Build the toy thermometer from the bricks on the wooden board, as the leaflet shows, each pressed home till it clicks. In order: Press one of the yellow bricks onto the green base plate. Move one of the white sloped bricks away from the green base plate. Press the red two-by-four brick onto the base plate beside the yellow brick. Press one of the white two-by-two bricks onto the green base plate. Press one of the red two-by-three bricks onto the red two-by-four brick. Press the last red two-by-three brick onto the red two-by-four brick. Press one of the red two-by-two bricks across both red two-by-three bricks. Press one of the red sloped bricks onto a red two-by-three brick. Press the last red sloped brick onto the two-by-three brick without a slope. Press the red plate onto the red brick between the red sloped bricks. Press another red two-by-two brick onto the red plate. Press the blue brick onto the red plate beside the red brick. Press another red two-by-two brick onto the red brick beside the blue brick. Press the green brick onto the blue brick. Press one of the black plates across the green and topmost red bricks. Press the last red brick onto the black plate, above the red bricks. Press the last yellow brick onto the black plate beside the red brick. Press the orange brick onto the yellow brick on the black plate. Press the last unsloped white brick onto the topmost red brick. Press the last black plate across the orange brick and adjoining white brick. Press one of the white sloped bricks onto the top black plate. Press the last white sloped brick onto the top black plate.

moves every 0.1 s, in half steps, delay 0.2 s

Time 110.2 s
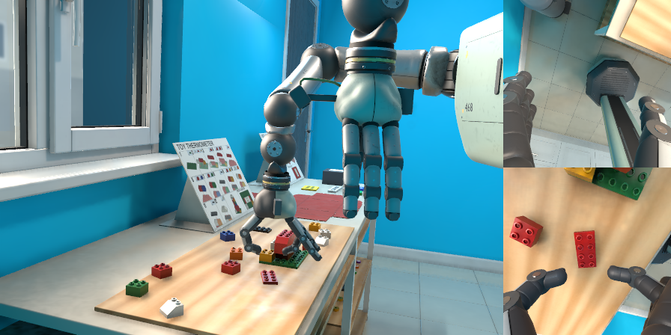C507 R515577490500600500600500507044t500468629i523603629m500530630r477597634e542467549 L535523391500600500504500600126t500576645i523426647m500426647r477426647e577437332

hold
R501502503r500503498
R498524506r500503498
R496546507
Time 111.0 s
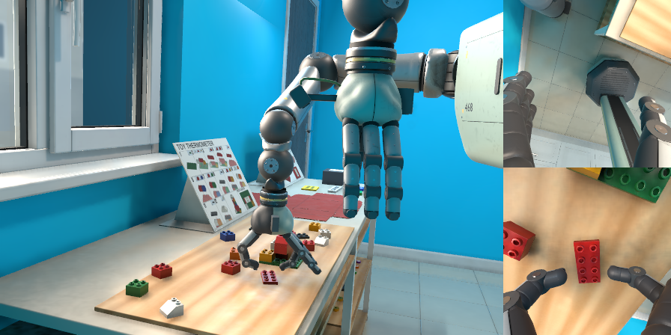C507 R514587491500600500600500508044t500468629i523603629m500530630r477602630e542473547 L535523391500600500504500600126t500576645i523426647m500426647r477426647e577438332

R502514501
R502506501
hold
Rm500499501r500499501
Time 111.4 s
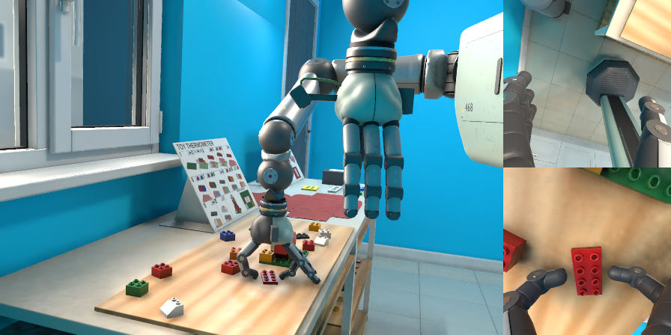C507 R514591491500600500600500508045t500468629i523603629m500531630r477602630e541476546 L535523391500600500504500600126t500576645i523426647m500426647r477426647e577437332

Rr500501499
Rm500499502r500499500
Rt500503500m500499501r500501499
R501500503t500506500m500496501
R501496503t500506500m500495501
Rt500505500
R502498501m500495500
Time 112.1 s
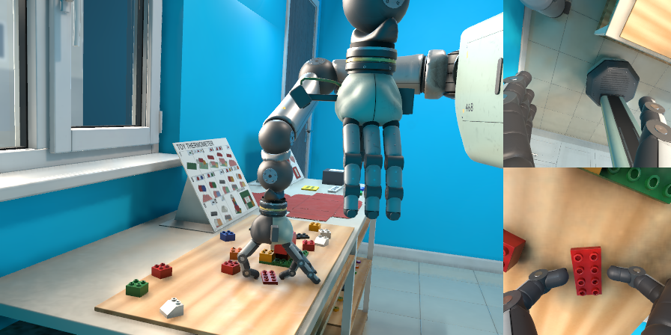C507 R515591491500600500600500508041t500471629i523603629m500529630r477601631e541476546 L535523391500600500504500600126t500576645i523426647m500426647r477426647e577437332

Rt500503500m500495500
Rm500495500
Rt500502500m500495500
Rt500503500m500495500
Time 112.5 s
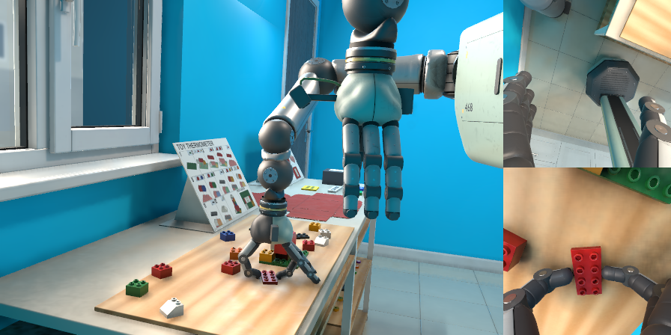C507 R514591491500600500600500508031t500475629i523603629m500523631r477601631e541476546 L535523391500600500504500600126t500576645i523426647m500426647r477426647e577437332

Rt500499500m500499500
Rt500506497i500497503m500488494r500499500
Rt500513492i500494505m500477485r500497502
Rt500518490m500472481r500494505
R501494503t500516491i500494505m500475484r500494505
R501488503t500519490i500494505m500473483r500494505
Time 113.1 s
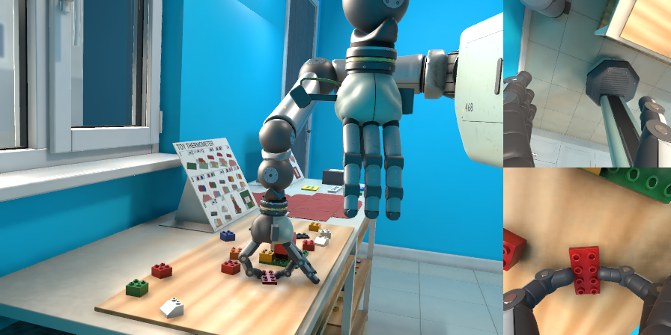C507 R515591491500600500600500508025t500476629i523602630m500519630r477600632e541476546 L535523391500600500504500600126t500576645i523426647m500426647r477426647e577437332

R502482501t500519488i500494505m500472482r500495504
R502478501t500520488i500493505r500496503e498482499
R502474501
R503468503t500521486i500497502m500471480r500498502
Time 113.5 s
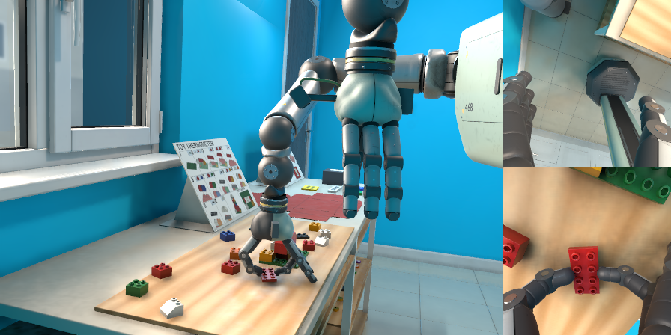C507 R515589491500600500600500508025t500476630i523595636m500519630r477594637e542474547 L535523391500600500504500600126t500576645i523426647m500426647r477426647e577438332

R504456512500506500500i500497502
R511446525500512500500
R517440550498518499500i500497502r500498501
R524440575498522499500r500497502
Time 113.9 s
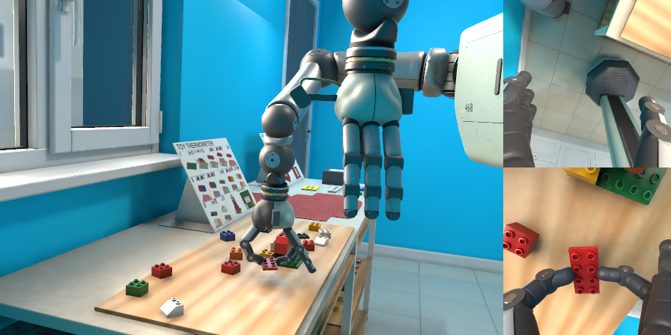C507 R515581492500600500600500506025t500477630i523589640m500519630r477589640e542469549 L535523391500600500504500600126t500576645i523426647m500426647r477426647e577438332

R527446589500526500500
R530456594501526498500m500470480r500496502e554474579
R531470599501526498500r500498501e559482576
R530484594500524500500e561492571
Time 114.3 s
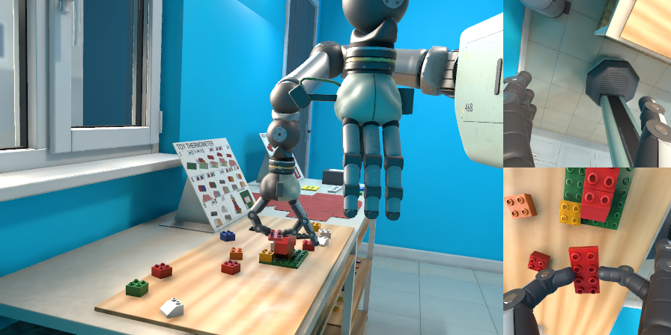C507 R519569507499600500599501490025t500477630i523586642m500519630r477587641e551462565 L535523391500600500504500600126t500576645i523426647m500426647r477426647e577438332

R524504573500520500500i500501499r500498501
R515516545501514498500
R507514523501508498500i500500499
R503504505i500498501r500498501
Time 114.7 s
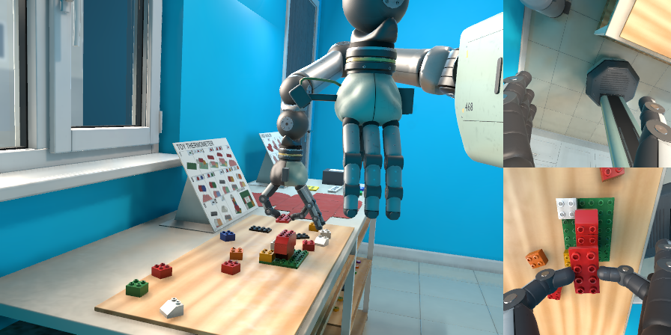C507 R524565526499600499596501472024t500477630i523586642m500519631r477585642e564460580 L535523391500600500504500600126t500576645i523426647m500426647r477426647e577437332

Ri500496502
Ri500494503r500498501
R503500499502500501500
R503510499504500506500
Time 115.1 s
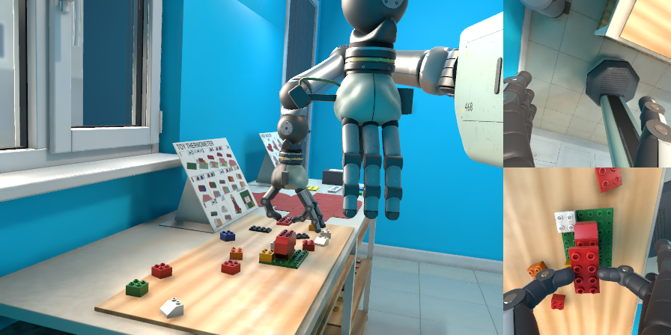C507 R525567529500600500595500469024t500477630i523585642m500519631r477583643e565462582 L535523391500600500504500600126t500576645i523426647m500426647r477426647e577437332

R505520497506502508500i500497501r500499500
R505522497502502507500
R504518499
R504514501r500498501
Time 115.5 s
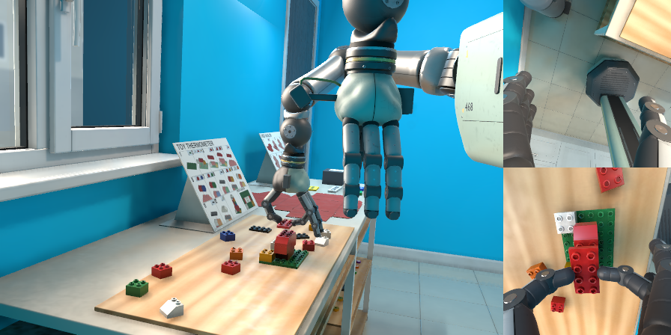C507 R526569529497600502595503469024t500477630i523580644m500519631r477581644e564463581 L535523391500600500504500600126t500576645i523426647m500426647r477426647e577437332

R502510501
R501506498
R499502496
R503500497
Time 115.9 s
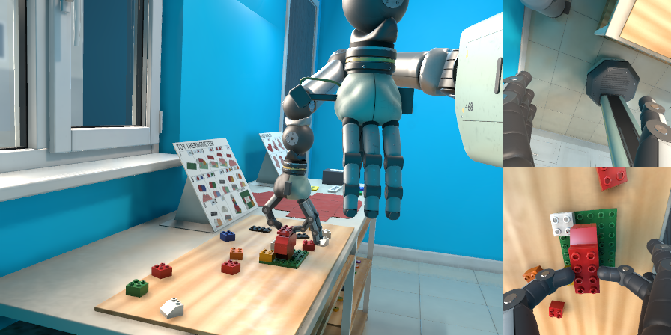C507 R526573529495600502595505468024t500477630i523578645m500519631r477579645e564465581 L535523391500600500504500600126t500576645i523426647m500426647r477426647e577437332

R506500500
R505500504
R502502507
R498502506
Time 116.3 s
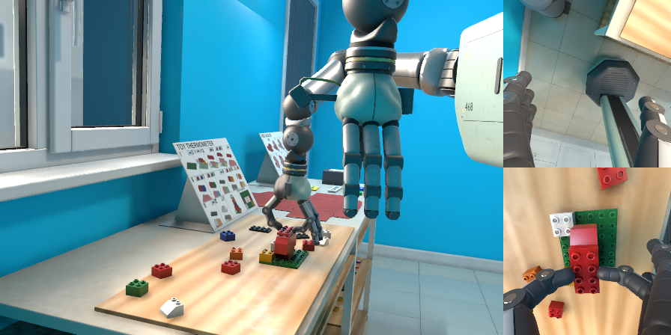C507 R526573528495600502595505468024t500477630i523578645m500519631r477578645e564465581 L535523391500600500504500600126t500576645i523426647m500426647r477426647e577437332

R495502503
R498502499
R499506496
R501518498
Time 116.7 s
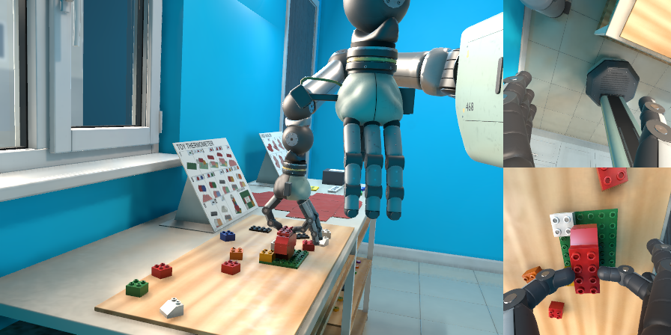C507 R526574529496600502595505468025t500477630i523578645m500519631r477578645e564465581 L535523391500600500504500600126t500576645i523426647m500426647r477426647e577437332

R502530501
R502530501
Rt500520489m500469480r500499500
hold
